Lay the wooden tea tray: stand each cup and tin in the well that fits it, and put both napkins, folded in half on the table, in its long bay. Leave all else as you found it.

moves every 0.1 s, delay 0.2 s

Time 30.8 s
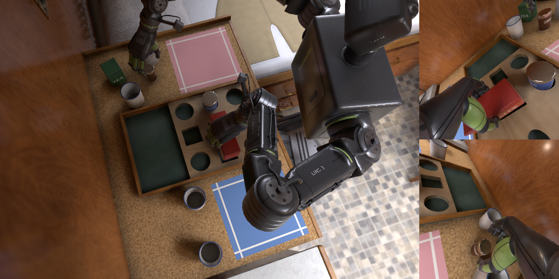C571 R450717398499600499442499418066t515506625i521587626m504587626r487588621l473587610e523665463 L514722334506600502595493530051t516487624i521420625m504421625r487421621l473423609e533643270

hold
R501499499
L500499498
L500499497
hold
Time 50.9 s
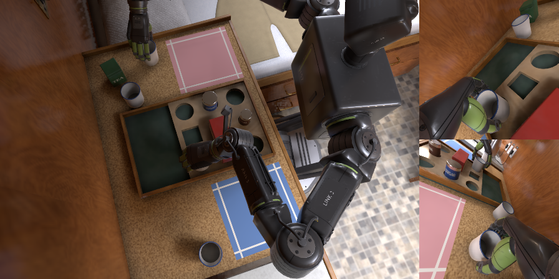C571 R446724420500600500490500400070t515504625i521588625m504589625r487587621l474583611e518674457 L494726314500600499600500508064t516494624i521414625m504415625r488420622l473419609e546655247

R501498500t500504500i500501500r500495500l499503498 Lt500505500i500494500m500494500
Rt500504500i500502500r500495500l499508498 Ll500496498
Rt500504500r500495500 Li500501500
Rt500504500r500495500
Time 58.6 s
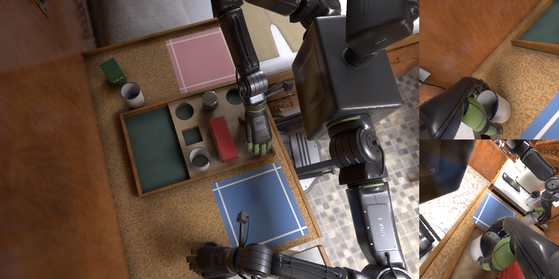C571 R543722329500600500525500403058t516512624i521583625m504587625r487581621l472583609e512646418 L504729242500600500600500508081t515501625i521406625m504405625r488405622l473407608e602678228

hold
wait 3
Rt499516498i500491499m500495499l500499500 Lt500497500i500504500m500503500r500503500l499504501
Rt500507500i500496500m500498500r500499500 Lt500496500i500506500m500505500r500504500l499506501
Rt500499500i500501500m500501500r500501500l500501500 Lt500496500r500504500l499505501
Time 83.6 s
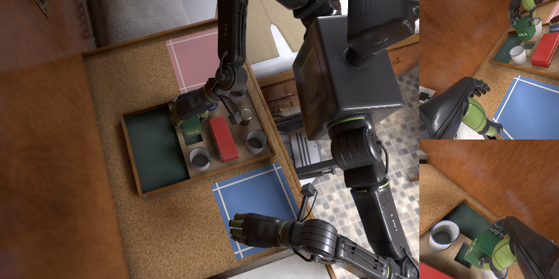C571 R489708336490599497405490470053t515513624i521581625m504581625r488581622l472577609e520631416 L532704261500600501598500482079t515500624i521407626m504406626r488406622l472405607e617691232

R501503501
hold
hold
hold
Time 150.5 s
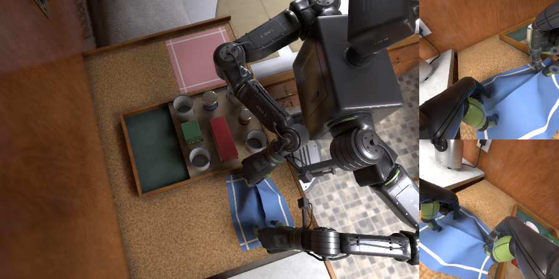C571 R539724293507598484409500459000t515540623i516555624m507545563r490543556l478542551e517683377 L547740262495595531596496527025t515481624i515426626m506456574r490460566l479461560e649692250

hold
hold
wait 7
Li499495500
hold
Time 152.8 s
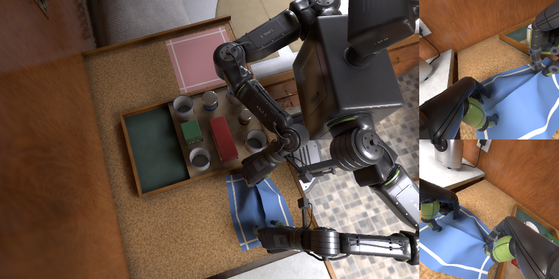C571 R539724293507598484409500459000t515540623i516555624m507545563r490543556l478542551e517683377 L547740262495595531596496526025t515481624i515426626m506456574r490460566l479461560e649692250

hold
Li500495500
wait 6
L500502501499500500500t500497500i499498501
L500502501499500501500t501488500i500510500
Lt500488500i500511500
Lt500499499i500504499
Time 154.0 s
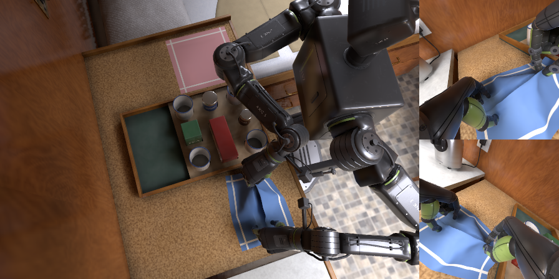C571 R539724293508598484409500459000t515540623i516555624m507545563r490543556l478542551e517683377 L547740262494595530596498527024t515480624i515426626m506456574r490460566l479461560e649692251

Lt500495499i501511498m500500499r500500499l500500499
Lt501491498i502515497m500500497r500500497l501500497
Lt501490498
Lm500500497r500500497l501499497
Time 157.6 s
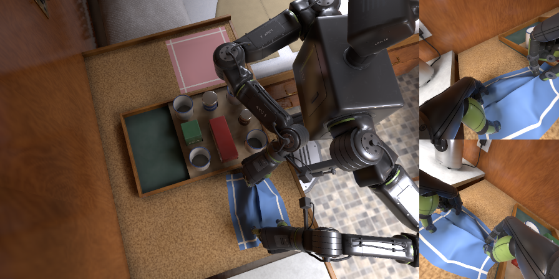C571 R539724293508598484409500459000t515540623i516555624m507545563r490543556l478542551e517683377 L547734262501595532597491524042t514493624i515416625m506456574r490460566l478461560e644689246

R500488501e500485498 L495490505503506488500t500498500
R500488501e499485500 L496492504502505491500
R500490501e499485499
R500493502e500491500 L500499501500500499500
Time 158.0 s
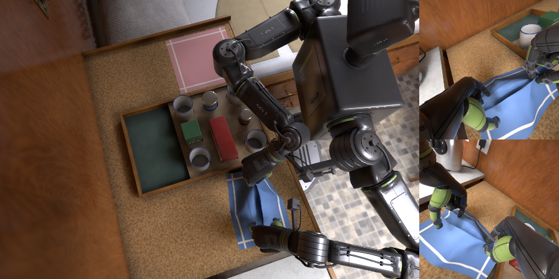C571 R539720293508598484409500459000t515540623i516555624m507545563r490543556l478542551e517677377 L545730264521591535595473515033t515486625i515421625m506456574r490460566l478461560e632685237

R500496501e500496500
hold
hold
hold
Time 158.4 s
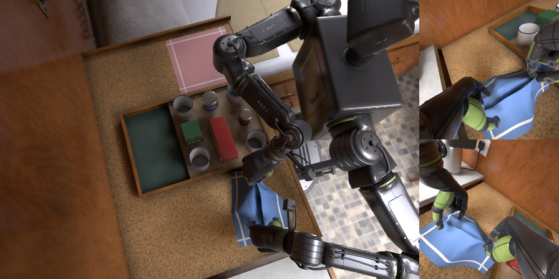C571 R538718293508598484409500459000t515540623i516555624m507545563r490543556l478542551e517674377 L545729264523591536595471514033t515486625i515421625m506456574r490460566l478461560e631685237

hold
hold
hold
hold
hold
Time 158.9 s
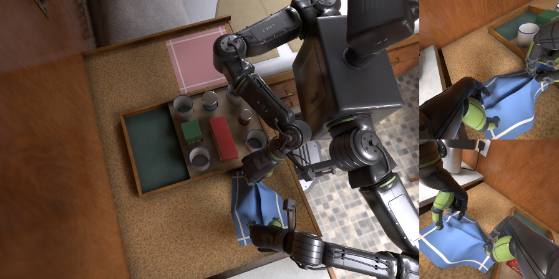C571 R538718293508598484409500459000t515540623i516555624m507545563r490543556l478542551e517674377 L545729264523591536595471514033t515486625i515421625m506456574r490460566l478461560e631685237

hold
L499505499
L498511497
L498513497
L499512498
L501509500
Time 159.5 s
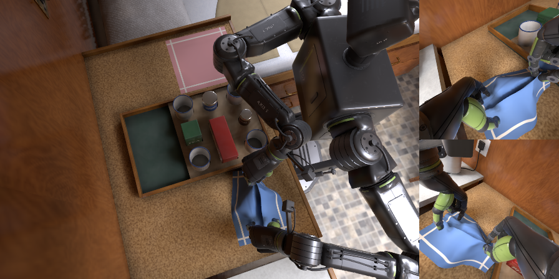C571 R538718293508598484409501459000t515540623i516555624m507545563r490543556l478542551e517674377 L544733263523591536595471514033t515486625i515421625m506456574r490460566l478461560e631684236

L501505501
L500502501
hold
L500499501
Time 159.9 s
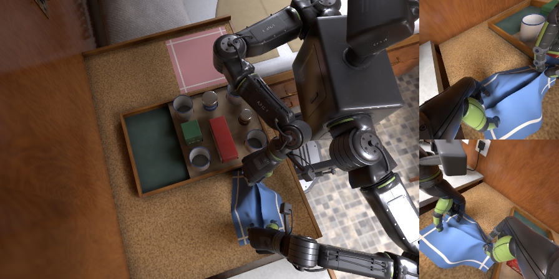C571 R538718293508598484409500459000t515540623i516555624m507545563r490543556l478542551e517674377 L545736262523591536595471514033t515486625i515421625m506456574r490460566l478461560e631684237

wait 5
L501500502
L501501502
hold
L500501501
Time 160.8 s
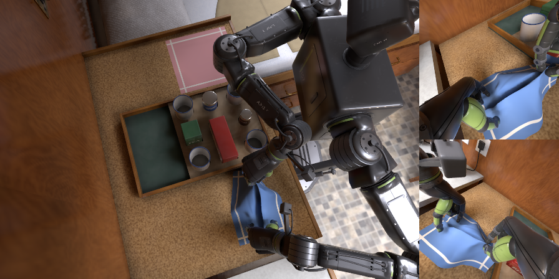C571 R538718293508598484409500459000t515540623i516555624m507545563r490543556l478542551e517674377 L545737263523591536595471514033t515486625i515421625m506456574r490460566l478461560e632684237

L502501502
L505501503
L507501504
L509501504
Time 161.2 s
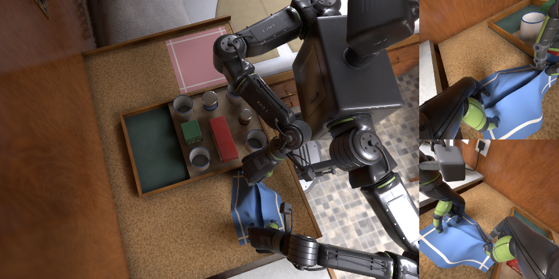C571 R538718293508598484409501459000t515540623i516555624m507545563r490543556l478542551e517674377 L545737263523591536595471514033t515486625i515421625m506456574r490460566l478461560e633684237

L510500504
L510499503
L507499502i500502500
L503499502
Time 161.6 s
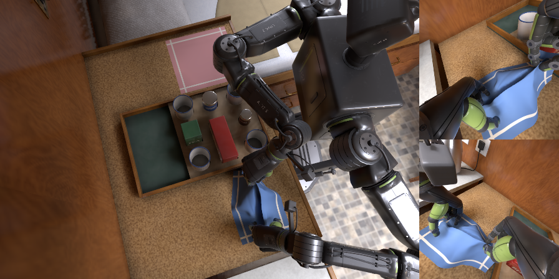C571 R538718293508598484409501459000t515540623i516555624m507545563r490543556l478542551e517674377 L548737264522591535595471514033t515486625i515420625m506456574r490460566l478461560e636684239

hold
hold
hold
hold
hold
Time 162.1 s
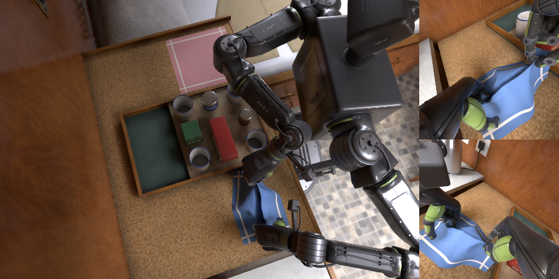C571 R538718293508598484409500459000t515540623i516555624m507545563r490543556l478542551e517674377 L550737264523591536595471514032t515486625i515421625m506456574r490460566l478461560e637684240

L498495500
L494491499
L489491498
L486495496
L488502496
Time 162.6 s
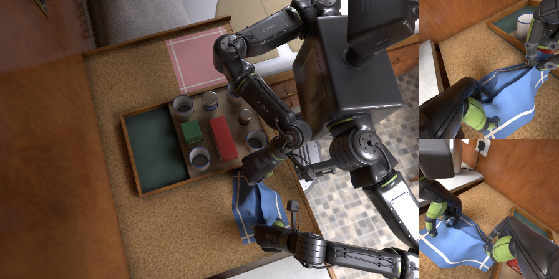C571 R539718293508598484409500459000t515540623i516555624m507545563r490543556l478542551e517674377 L547735264523591536595471514032t515486625i515421625m506456574r490460566l478461560e634684238

L491507497
L496507499
L499505500
L500503501
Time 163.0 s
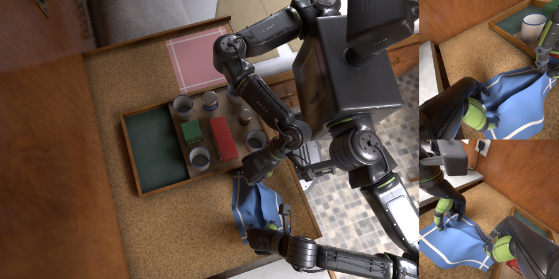C571 R538718293508598484409501459000t515540623i516555624m507545563r490543556l478542551e517674377 L544737262523590536595470514032t515486625i515421625m506456574r490460566l478461560e630682236

Li500499500
hold
R500499501
Li499498501
Li499497501
hold
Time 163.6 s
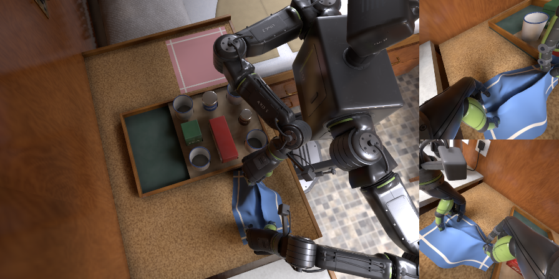C571 R539718293508598484409500459000t515540623i516555624m507545563r490543556l478542551e517674377 L543738262522591535595471514032t515486625i515423626m506456574r490460566l478461560e630682236

Li499496500
L501501501
L501500501
Li499496500
L503500502
L506500503i499496500
L508500503
L510500504i500499500
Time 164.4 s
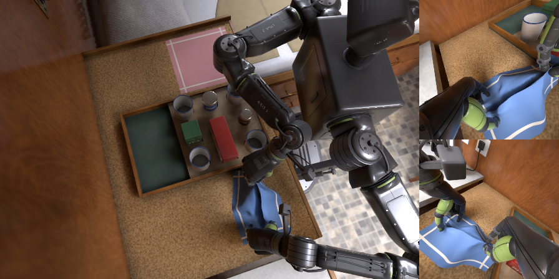C571 R538718293508598484409500459000t515540623i516555624m507545563r490543556l478542551e517674377 L544737262522591536595471514033t515486625i514419626m506456574r490460566l478461560e632682236

L511500504
L511500504i501504500
L509499503i501505500
L506499503i501505500
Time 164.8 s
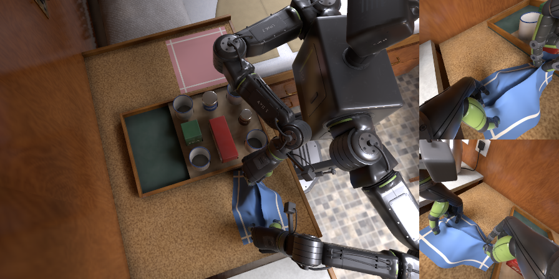C571 R538718293508598484409501459000t515540623i516555624m507545563r490543556l478542551e517674377 L548737263522591535595471514035t515486625i515416625m506456574r490460566l478461560e635683239

L503499502
Li500501500
hold
hold
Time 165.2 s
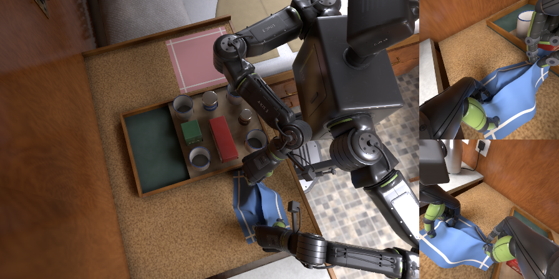C571 R539718293508598484409500459000t515540623i516555624m507545563r490543556l478542551e517674377 L550737264523591536595471514033t515486625i515421625m506456574r490460566l478461560e637683240

L500494501
L499488501
L497484501
L495484501
L491487501
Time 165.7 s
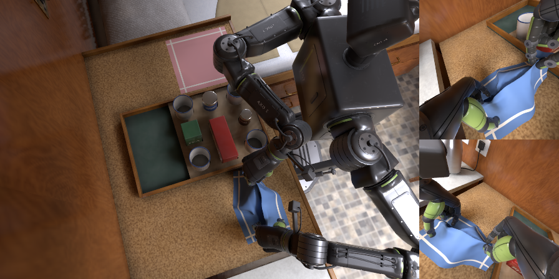C571 R539718293508598484409500459000t515540623i516555624m507545563r490543556l478542551e517674377 L550734264523591536595471514033t515486625i515421625m506456574r490460566l478461560e636682239

L489491501
L493495500
hold
hold
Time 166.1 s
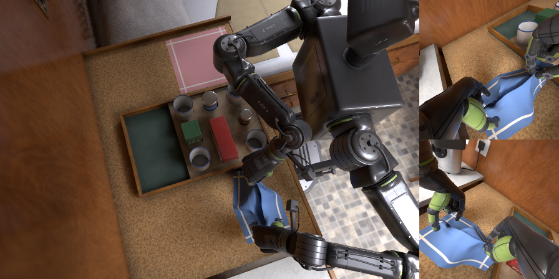C571 R538718293508598484409500459000t515540623i516555624m507545563r490543556l478542551e517674377 L546729263523591536595471514033t515486625i515421625m506456574r490460566l478461560e633682237

hold
hold
hold
hold
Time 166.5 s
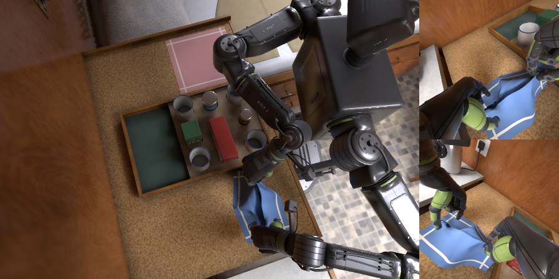C571 R538718293508598484409500459000t515540623i516555624m507545563r490543556l478542551e517674377 L546729263523591536595471514033t515486625i515421625m506456574r490460566l478461560e633682237

hold
R500495500e502494497
R500490499e502487497
R501487498e504481495
R501485496e505476495
R502485496e506475495
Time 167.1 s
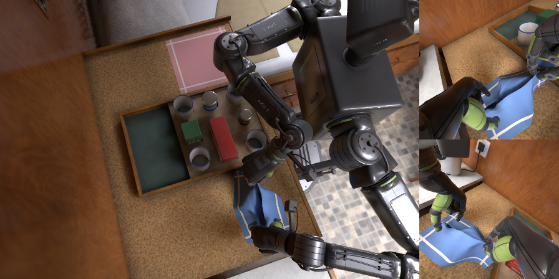C571 R539715292508598484409500459000t515540623i516555624m507545563r490543556l478542551e517669377 L546729263523591536595471514033t515486625i515421625m506456574r490460566l478461560e633682237

R502485496e507475495
R501489497e506482496
R500492499e505487497
R500495500e503492498
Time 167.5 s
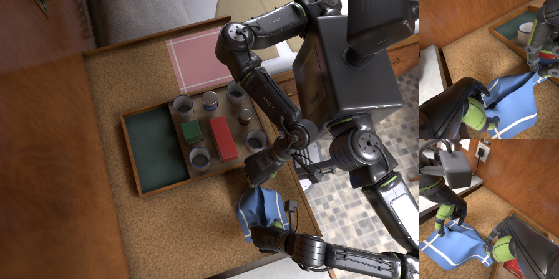C571 R539709290508598484409500459000t515540623i516555624m507545563r490543556l478542551e520659376 L546729263523591536595471514033t515486625i515421625m506456574r490460566l478461560e633681237

hold
hold
R500499501
hold
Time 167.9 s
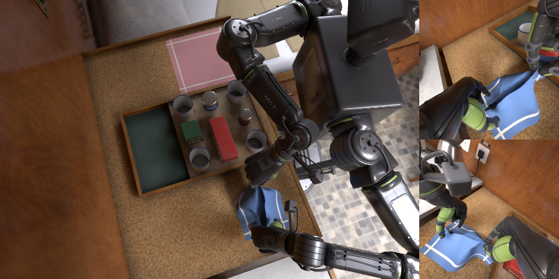C571 R540708290508598484409501459000t515540623i516555624m507545563r490543556l478542551e520657376 L546729263523591536595471514033t515486625i515421625m506456574r490460566l478461560e633681237

hold
hold
hold
hold
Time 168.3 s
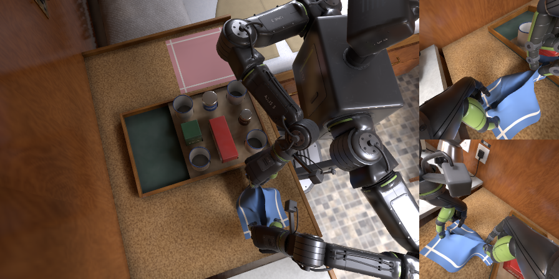C571 R540708290508598484409501459000t515540623i516555624m507545563r490543556l478542551e520657375 L546729263523591536595471514033t515486625i515421625m506456574r490460566l478461560e633681237

hold
hold
hold
hold
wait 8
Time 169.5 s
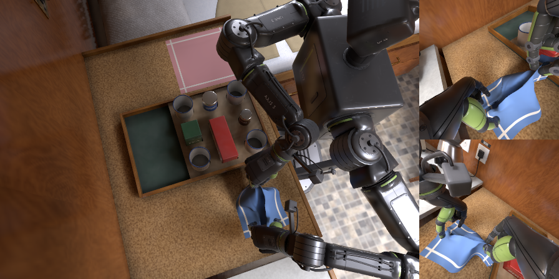C571 R540708290508598484409501459000t515540623i516555624m507545563r490543556l478542551e520657375 L546729263523591536595471514033t515486625i515421625m506456574r490460566l478461560e633681237

hold
hold
hold
hold
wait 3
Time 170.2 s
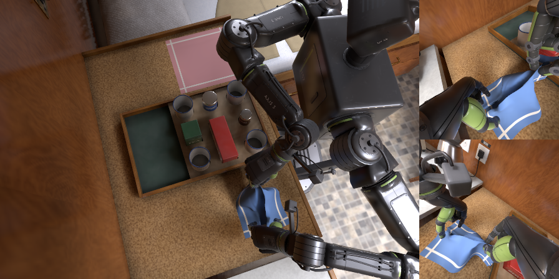C571 R540708290508598484409501459000t515540623i516555624m507545563r490543556l478542551e520657375 L546729263523591536595471514033t515486625i515421625m506456574r490460566l478461560e633681237

hold
hold
hold
hold
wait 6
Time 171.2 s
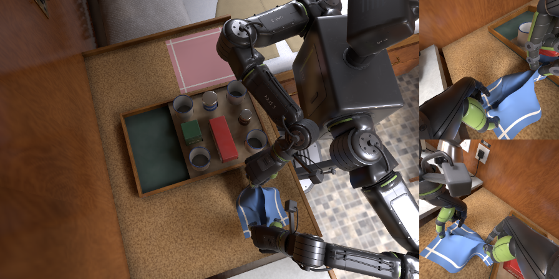C571 R540708290508598484409501459000t515540623i516555624m507545563r490543556l478542551e520657375 L546729263523591536595471514033t515486625i515421625m506456574r490460566l478461560e633681237

hold
hold
hold
hold
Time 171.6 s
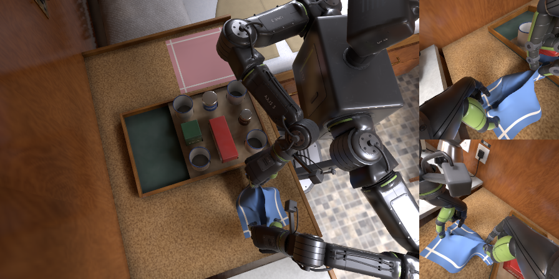C571 R540708290508598484409501459000t515540623i516555624m507545563r490543556l478542551e520657375 L546729263523591536595471514033t515486625i515421625m506456574r490460566l478461560e633681237

hold
hold
hold
hold
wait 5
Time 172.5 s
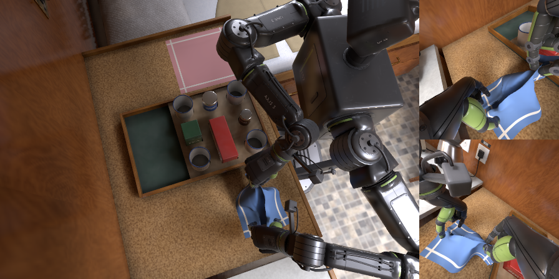C571 R540708290508598484409501459000t515540623i516555624m507545563r490543556l478542551e520657375 L546729263523591536595471514033t515486625i515421625m506456574r490460566l478461560e633681237

hold
hold
hold
hold
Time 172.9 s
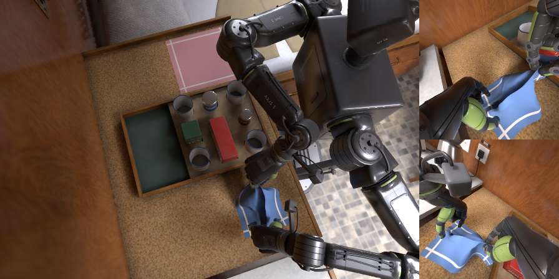C571 R540708290508598484409501459000t515540623i516555624m507545563r490543556l478542551e520657375 L546729263523591536595471514033t515486625i515421625m506456574r490460566l478461560e633681237

hold
hold
hold
hold
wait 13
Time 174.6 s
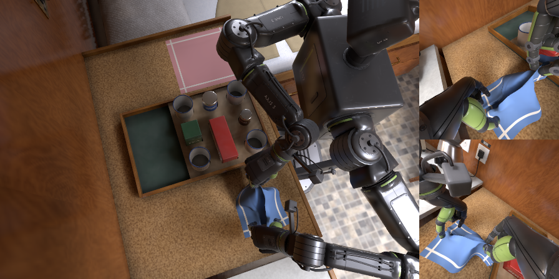C571 R540708290508598484409501459000t515540623i516555624m507545563r490543556l478542551e520657375 L546729263523591536595471514033t515486625i515421625m506456574r490460566l478461560e633681237

hold
hold
hold
hold
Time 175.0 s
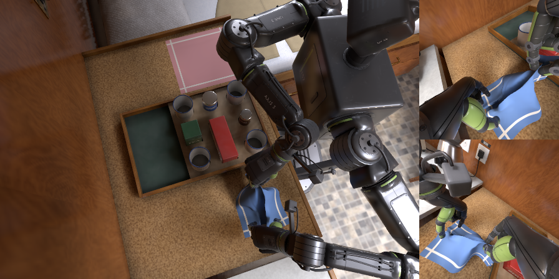C571 R540708290508598484409501459000t515540623i516555624m507545563r490543556l478542551e520657375 L546729263523591536595471514033t515486625i515421625m506456574r490460566l478461560e633681237

hold
hold
hold
hold
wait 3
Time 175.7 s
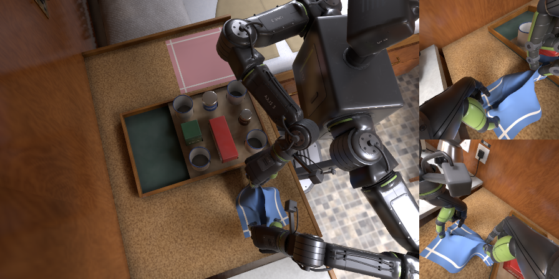C571 R540708290508598484409501459000t515540623i516555624m507545563r490543556l478542551e520657375 L546729263523591536595471514033t515486625i515421625m506456574r490460566l478461560e633681237

hold
hold
hold
hold
hold
